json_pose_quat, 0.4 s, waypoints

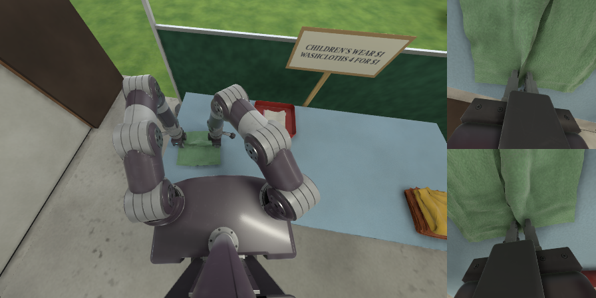R 419 22 14, 1 -1 -100, 100 -2 1, 17. L 426 235 13, 0 0 -100, -100 3 0, 17. Base. Camera -1 -2 845, 42 -1 -91, -3 -100 0
{"right": {"position": [0.419, 0.022, 0.014], "rotation": [0.006, 0.713, 0.701, 0.002], "gripper": 0.017}, "left": {"position": [0.426, 0.235, 0.013], "rotation": [0.002, -0.698, 0.716, 0.000], "gripper": 0.017}, "base": [0.000, 0.000, 0.000]}

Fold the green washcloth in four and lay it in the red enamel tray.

{"right": {"position": [0.420, 0.022, 0.007], "rotation": [0.005, 0.713, 0.701, 0.006], "gripper": 0.007}, "left": {"position": [0.425, 0.234, 0.008], "rotation": [-0.002, -0.698, 0.716, 0.002], "gripper": 0.007}}
